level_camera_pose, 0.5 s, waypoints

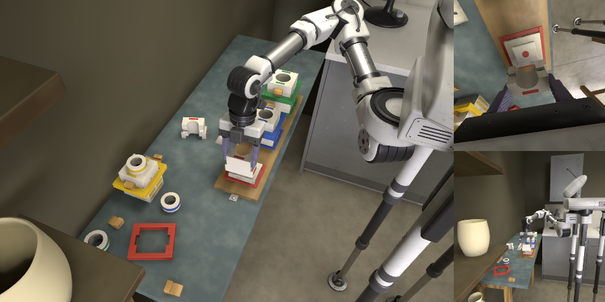R 32 719 623, -3 98 -21, 92 -6 -39, 70. Base. Camera 830, 0 74 67, 100 0 0
R508680406497598479592494461070 B500500500

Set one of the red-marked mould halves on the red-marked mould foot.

R510684407497598479592495461060
